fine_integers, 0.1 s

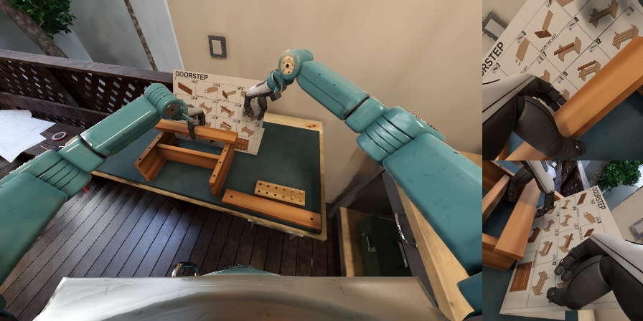R 622 -52 217, 0 0 -100, 64 77 0, 22, tips 15 28 124, 21 65 125, 4 65 126. L 606 171 157, 5 3 -100, -97 25 -4, 63, tips 15 -8 124, 21 -85 125, 4 -86 125. Base. Head 0 52. Camera 114 0 582, 62 0 -78, 0 -100 0
62235,-5221,21651,-10632,-29543,39,2207,1500,2799,12412,2077,6497,12533,419,6515,12567,60631,17056,15695,-18893,24356,-67,6295,1468,-762,12440,2116,-8543,12548,405,-8571,12538,0,0,0,-15,8990

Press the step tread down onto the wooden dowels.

62211,-5220,21667,-10632,-29543,39,2222,1496,2775,12460,2074,6519,12538,422,6535,12575,60631,17052,15793,-18894,24355,-68,6258,1472,-799,12444,2110,-8552,12549,413,-8587,12540,1,8,0,-2,8971
